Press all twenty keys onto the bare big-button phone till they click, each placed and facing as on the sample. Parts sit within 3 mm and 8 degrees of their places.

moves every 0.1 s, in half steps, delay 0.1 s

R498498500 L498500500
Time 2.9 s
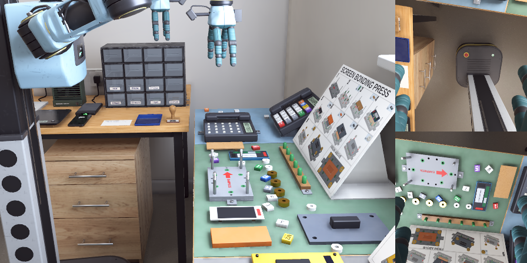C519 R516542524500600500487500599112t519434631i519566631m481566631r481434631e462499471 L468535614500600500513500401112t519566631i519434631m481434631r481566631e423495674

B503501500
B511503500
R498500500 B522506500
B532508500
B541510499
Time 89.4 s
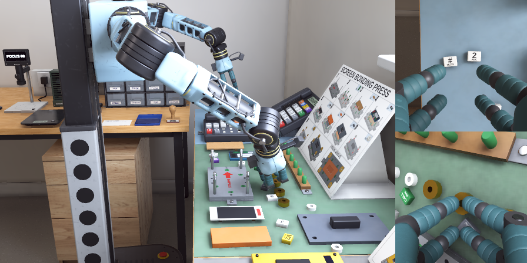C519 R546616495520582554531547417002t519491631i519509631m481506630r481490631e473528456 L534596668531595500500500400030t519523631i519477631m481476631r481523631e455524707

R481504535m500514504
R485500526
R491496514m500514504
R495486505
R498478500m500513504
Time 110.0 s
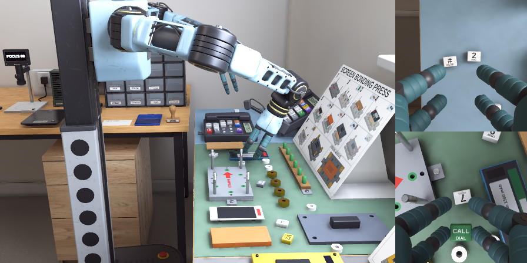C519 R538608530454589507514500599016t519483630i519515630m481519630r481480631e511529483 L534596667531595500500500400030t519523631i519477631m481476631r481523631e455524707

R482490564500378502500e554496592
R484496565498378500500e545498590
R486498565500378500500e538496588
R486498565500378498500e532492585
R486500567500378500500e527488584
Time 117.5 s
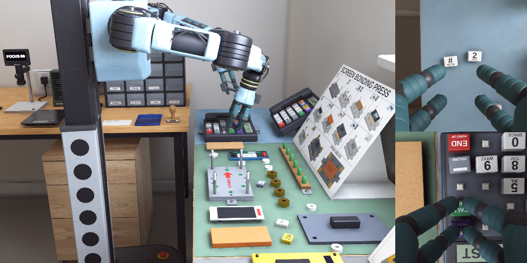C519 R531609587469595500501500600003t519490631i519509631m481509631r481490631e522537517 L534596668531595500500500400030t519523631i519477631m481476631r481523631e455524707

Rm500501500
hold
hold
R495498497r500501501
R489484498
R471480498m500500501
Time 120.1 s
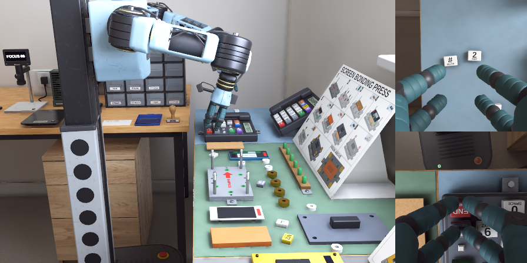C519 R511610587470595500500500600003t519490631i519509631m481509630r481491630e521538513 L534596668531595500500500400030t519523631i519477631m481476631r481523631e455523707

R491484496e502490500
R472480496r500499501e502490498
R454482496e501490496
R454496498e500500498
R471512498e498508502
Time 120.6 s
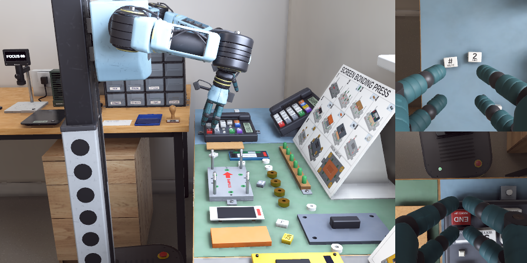C519 R506607586469595500500500600003t519490631i519509631m481510631r481490631e521537512 L534596668531595500500500400030t519523631i519477631m481476631r481523631e455523707

R489524498e498510502
R498530498
R500524498
R500520498r500501500
R502502500
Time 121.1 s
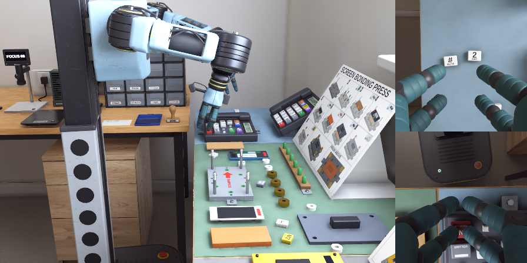C519 R505609587470595500500500600003t519490631i519509631m481509630r481490631e521538513 L534596668531595500500500400030t519523631i519477631m481476631r481523631e455523707

R510484506
R527480531r500502501
R543482552
R536496549r500501500
R521512530
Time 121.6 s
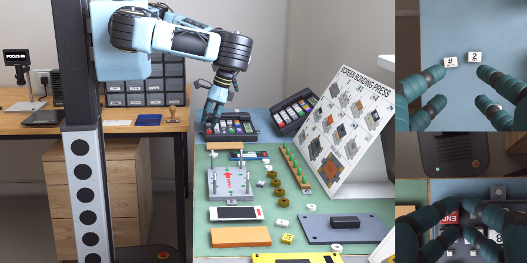C519 R511607593468595500500500600003t519490631i519509631m481510631r481491631e522538519 L534596668531595500500500400030t519523631i519477631m481476631r481523631e455523707

R508524508r500499500
R502530500r500499500
R499524496
R499520496
R496500499
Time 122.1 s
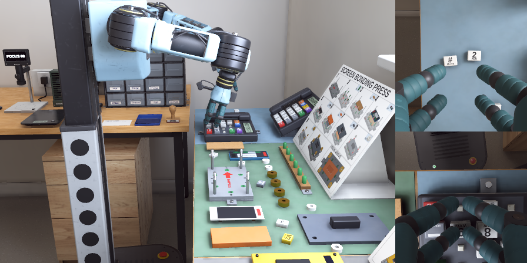C519 R511610595470595500500500600003t519490631i519509631m481509630r481491630e522539521 L534596668531595500500500400030t519523631i519477631m481476631r481523631e455523707

R491484506
R472480529
R452482552e499498551
R453496548e499498548
R470510529e497504533
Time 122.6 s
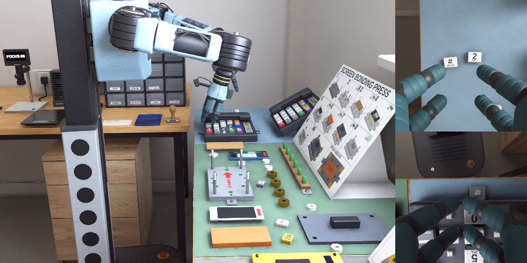C519 R506607601469595500500500600003t519490631i519509631m481510631r481490631e522538526 L534596668531595500500500400030t519523631i519477631m481476631r481523631e455523707

R490524509
R498530498
R499524496
R499520496
R502500498
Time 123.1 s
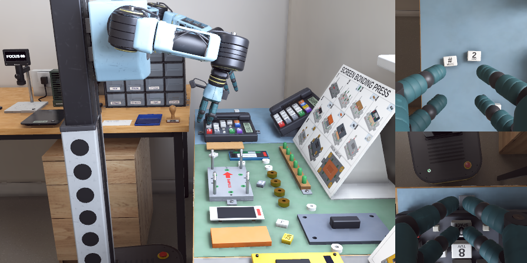C519 R505610603470595500500500600003t519490631i519509631m481509630r481490630e521539528 L534596667531595500500500400030t519523631i519477631m481476631r481523631e455523707

R507484496
R526480496
R542484497
R536498498
R522510499
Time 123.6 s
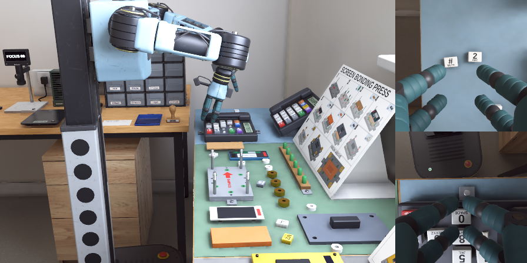C519 R510607602469595500500500600003t519490631i519509631m481510631r481490631e522539528 L535596668531595500500500400030t519523631i519477631m481476631r481523631e455524707

R508524498
R502530498
R499524496
R499518496r500501500
R502502498
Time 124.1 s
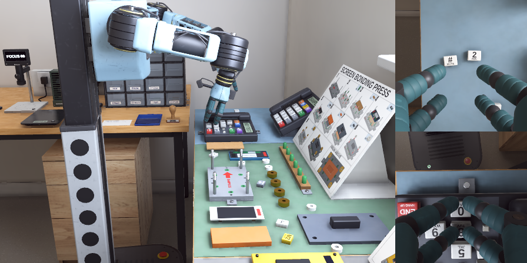C519 R511609603470595500500500600003t519490631i519509631m481509630r481490630e521540528 L534596668531595500500500400030t519523631i519477631m481476631r481523631e455523707

R508484498
R528480498r500501501e502488502
R542482497e503486503
R536498496
R520512498
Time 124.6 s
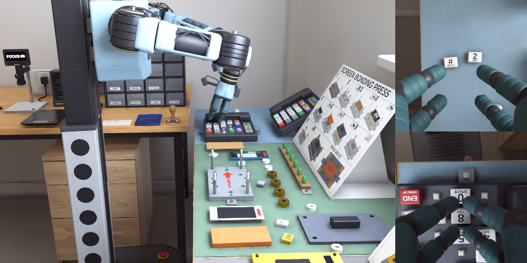C519 R517607602469595500500500600003t519490631i519509631m481510631r481491631e522538529 L534596668531595500500500400030t519523631i519477631m481476631r481523631e455524707

R508524498
R502528498
R500524498
hold
hold
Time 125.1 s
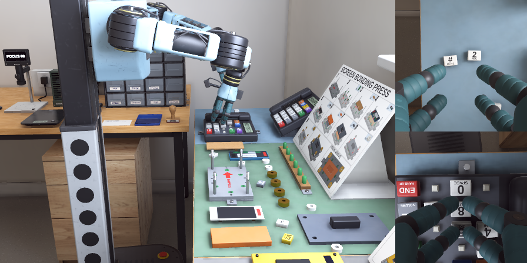C519 R518609602470595500500500600003t519490631i519509631m481509631r481491631e521539529 L534596668531595500500500400030t519523631i519477631m481476631r481523631e455523707

hold
R500502500
R502484508
R501482531
R498484554
R494496546
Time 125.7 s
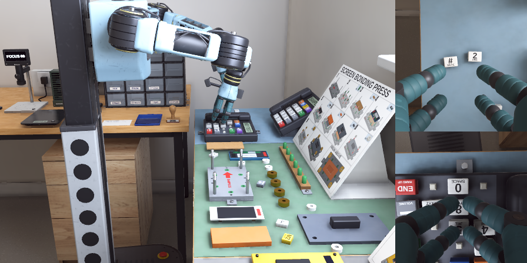C519 R519608605469595500500500600003t519490631i519509631m481510631r481491631e521539533 L535597668531595500500500400030t519523631i519477631m481476631r481523631e455524707

R493508530
R496522509
R500530500
R501524496
R501520496
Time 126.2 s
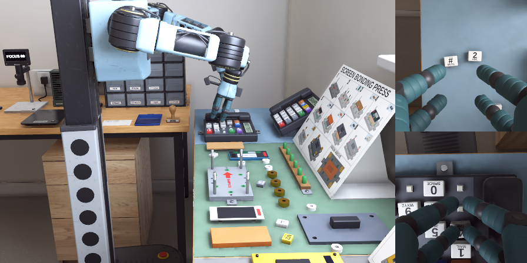C519 R518609611469595500500500600003t519490631i519509631m481509631r481491631e520540538 L534596668531595500500500400030t519523631i519477631m481476631r481523631e455523707

R503502497e500496500
R510486498e503484497
R528482498e502484502
R542484497r500499500
R536496496
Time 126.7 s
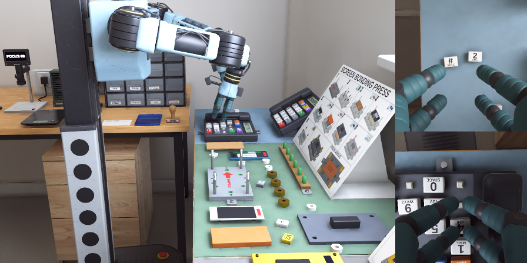C519 R521608611469595500500500600003t519490631i519509631m481510631r481491631e520538538 L535597668531595500500500400030t519523631i519477631m481476631r481523631e455524707

R520508498
R506522499
R502530498
R500524498
R499518496r500501500
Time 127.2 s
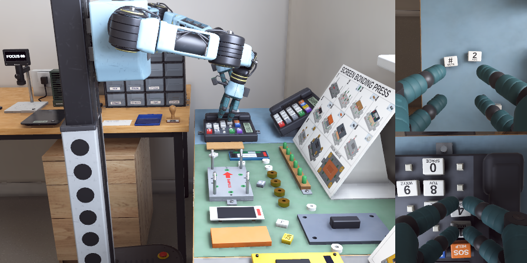C519 R524609611469595500500500600003t519490631i519509631m481509631r481490631e519539539 L534596668531595500500500400030t519523631i519477631m481476631r481523631e455523707

R503502495r500501501
R509484496
R528480496r500501501
R543482498
R536496498
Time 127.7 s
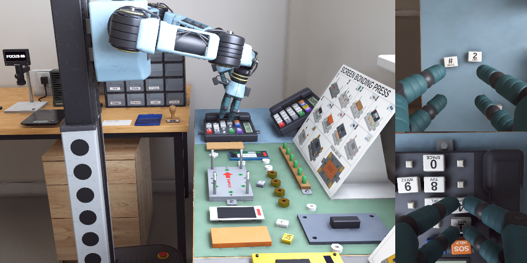C519 R526608611469595500500500600003t519490631i519509631m481510631r481491631e520539539 L535597668531595500500500400030t519523631i519477631m481476631r481523631e455524707

R520512498
R505524497
R500530498
R500524498
R499518496
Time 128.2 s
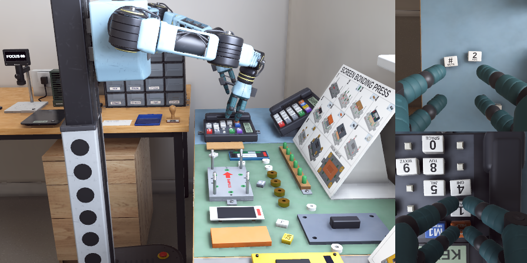C519 R531609611469595500500500600003t519490631i519509631m481509631r481491631e519540542 L534596668531595500500500400030t519523631i519477631m481476631r481523631e455523707

R501502494
R501484487
R500482463e513486458
R499484443e517482439
R494496446
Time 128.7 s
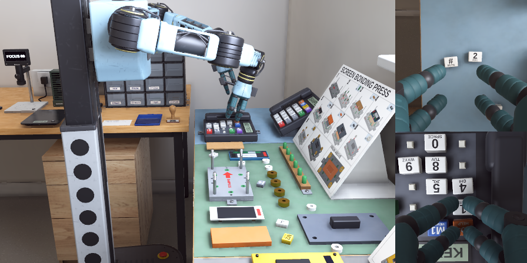C519 R532608608469595500500500600003t519490631i519509631m481510631r481491631e520538537 L535597668531595500500500400030t519523631i519477631m481476631r481523631e455523707

R494510464
R497522486
R499530496
R500524498
R500520498
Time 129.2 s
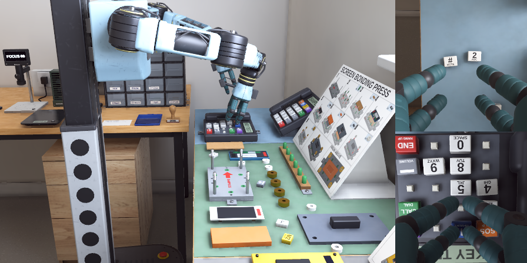C519 R531609603469595500500500600003t519490631i519509631m481509631r481490631e521539533 L534596668531595500500500400030t519523631i519477631m481476631r481523631e455523707

R500506498
R500492498
R500490498
R500490498
hold
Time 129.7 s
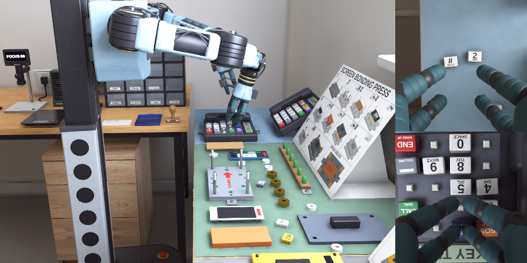C519 R531609603469595500500500600003t519490631i519509631m481510631r481491631e521539533 L535597668531595500500500400030t519523631i519477631m481476631r481523631e455524707

R495494497
hold
hold
R500486498t500499500i500502500m500501500r500498500 L508500506500458500500t500498499i500503499m500503499r500498499
R500466498 L516500517500416500500t500497499i500504499r500497499
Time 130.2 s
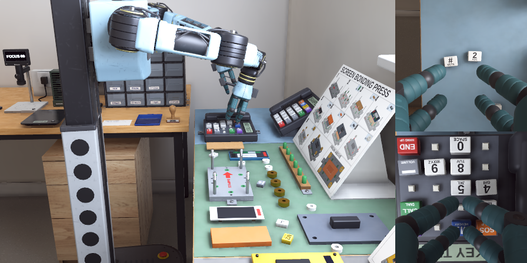C519 R531608602469595500500500600003t519490631i519509631m481510631r481491631e521538533 L534596668531595500500500400030t519523631i519477631m481476631r481523631e455524707

R499420494t500499500 L520498524500382500500t500498500i500503500m500502500r500498500
R495380487t500499500m500501500e513440477 L520500524502370500500t500499500i500502500m500502500r500498500e571494480
R492350475 L519500522502368500500t500499500i500502500m500502500e576494472
R486342458 L517506521502366500500m500501500e577498468
R479348435 L515524519502366498500t500498500i500503500m500502500r500498500e576506464
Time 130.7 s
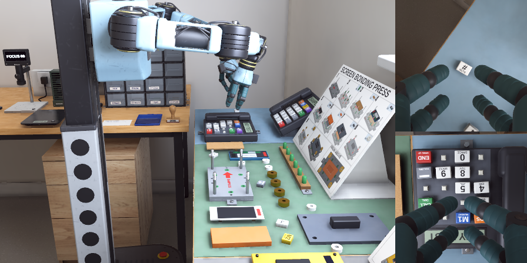C519 R531589601469595500500500600006t519489631i519511631m481511631r481489631e523527527 L538597673521595522573500431024t519521631i519480631m481480630r481521630e468523703

R471364410 L514548517502370500500t500499500i500502500
R465396381 L509588512502394500500t500501501i500498501m500499501r500500501
R459428357 L508616506502424500500
R454462342 L502608502502456498500i500497500
R451482337 L498580500502480498500
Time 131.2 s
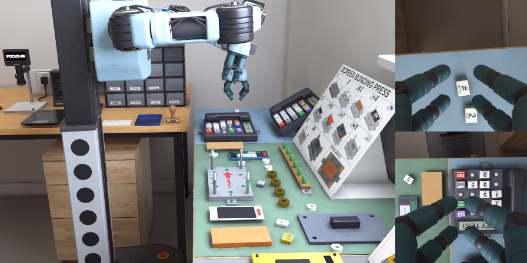C519 R526567583470595501501499600006t519489631i519511631m481511631r481489631e522519509 L540609677500595530600501497024t519521631i519481631m481480631r481520631e479528696

R448494333 L498540498
R448498333e411504354
R450500333 L498504498
R450500333
R450500335
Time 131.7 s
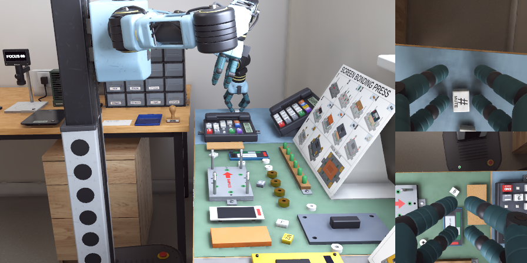C519 R515564547470595501501499600006t519489631i519511631m481511631r481489631e502520473 L540619677498595531600500507026t519521631i519479631m481479631r481520631e482532694

R451502337
R454508353
R461512375 Lr500501500
R473510418
hold
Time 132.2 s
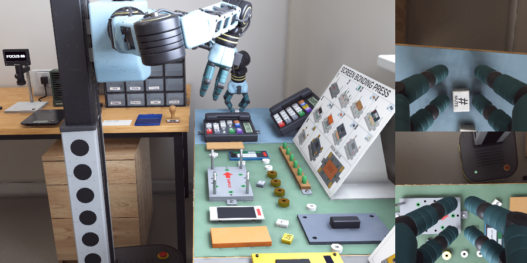C519 R506565517469595501501499600006t519489631i519511631m481511631r481489631e474523457 L540619677498595531600500507026t519521631i519479631m481480631r481520631e482533694

R494502485
hold
hold
hold
hold
hold
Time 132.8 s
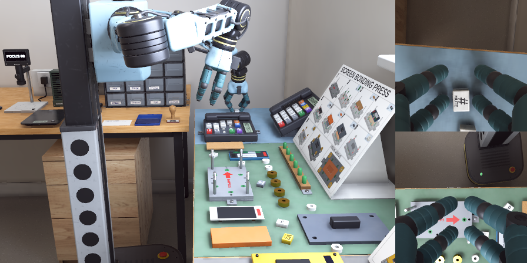C519 R505566514469595500500500600006t519489631i519511631m481511631r481489631e473523456 L541619677498595531600500506026t519521631i519479631m481479631r481520631e482532693

R498500502
R499500504
hold
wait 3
L498500500500494500500t500494500i500504500m500505500r500496500
L498500502500490500500r500495500
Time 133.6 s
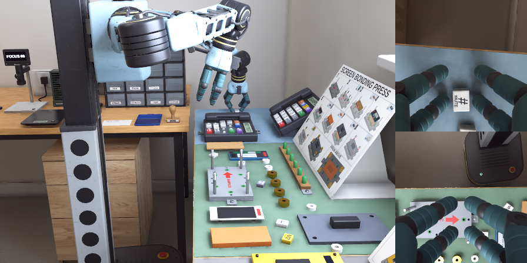C519 R505566514469595500500500600006t519489631i519511631m481511631r481489631e473523456 L541619677498595531600500507025t519521632i519479631m481479631r481520631e482533693

L498500502500490500500i500504500
Lt500498499i500502500m500503499r500498500
Lt500497499i500503499m500504499r500497499
Lt500500499i500502500m500503500r500498500
hold
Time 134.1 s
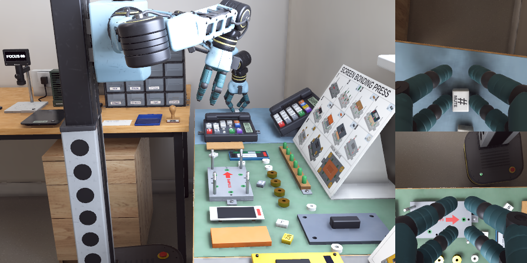C519 R505566514469595500500500600006t519489631i519511631m481511631r481489631e473523456 L541619677496595531599500511014t519514631i519484630m481483631r481516631e482533693

Lt500501500m500503500
L498494500r500498500
L498482500r500497500
L494454493
L486416476502502498500m500503499e489460513
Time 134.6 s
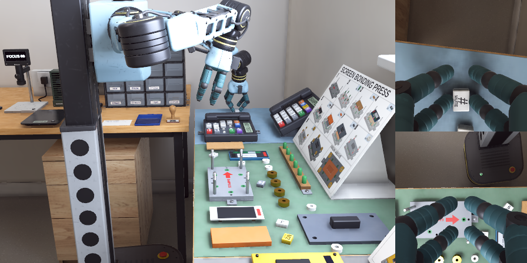C519 R505566514469595500500500600006t519489631i519511631m481511631r481489631e473523456 L541617677496595531599500511014t519515631i519485631m481484632r481517632e482532694

L475398446501502496500
L462402414500504492500m500504499r500496499
L449428386500504492500
L443454367500506490500
L439476360502506489500r500496498
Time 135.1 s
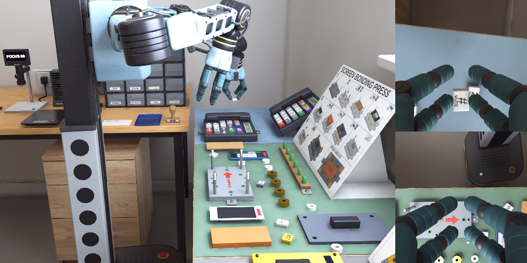C519 R505566514469595500500500600006t519489631i519511631m481511631r481489631e473522456 L535600663502595531599495509014t519515631i519485631m481484632r481516632e481525695

L438490356502506489500m500504499
L436498355500506490500r500495498
L436500353500506490500m500505498e570510429
L436500355500506490500
L436502355499506488500
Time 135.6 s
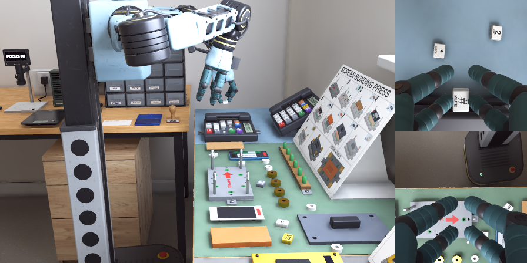C519 R505566514469595500500500600006t519489631i519511631m481511631r481489631e473522456 L523598634511594533599487505014t519515631i519485631m481484631r481516631e493527683

L436506355499506488500r500495498
L437514357497506488500
L442530370498506490500
L452548396498506492500m500505498
L468558429
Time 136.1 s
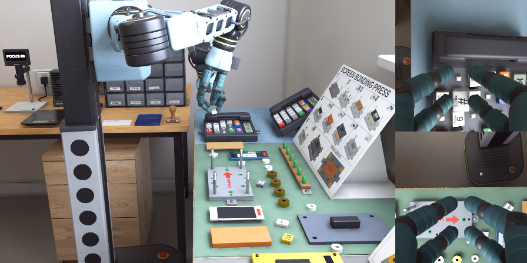C519 R505566514469595500500500600006t519489631i519511631m481511631r481489631e473522456 L511601605520593532598479501014t519515631i519485631m481484631r481516631e505534660

L479552464r500494498
L491536486m500506498
L496520499
hold
hold
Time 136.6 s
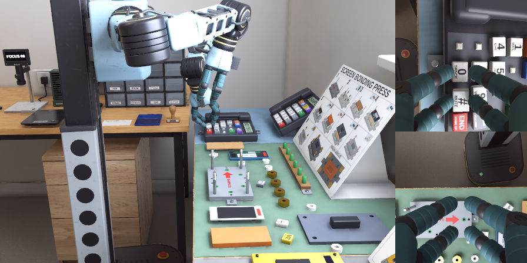C519 R505566514469595500500500600006t519489631i519511631m481511631r481489631e473522457 L508610598521592532597478500014t519515631i519485631m481484631r481516631e505538654

hold
hold
L498502500499500496500
L498504500498502492500r500493498
hold
Lm500507498
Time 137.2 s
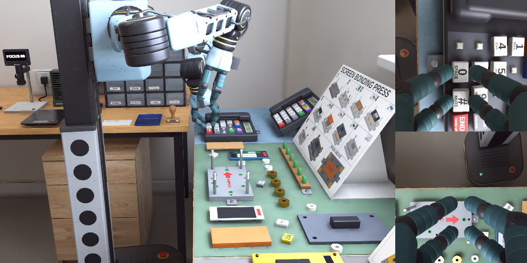C519 R505566514469595500500500600006t519489631i519511631m481511631r481489631e473522456 L508610598523592531597476499014t519515631i519485631m481484631r481516631e505538654

hold
hold
Lt500509500i500491500m500497499r500503498
Lm500496499r500504498
Lm500495499r500505498
Li500497500m500495500r500505500
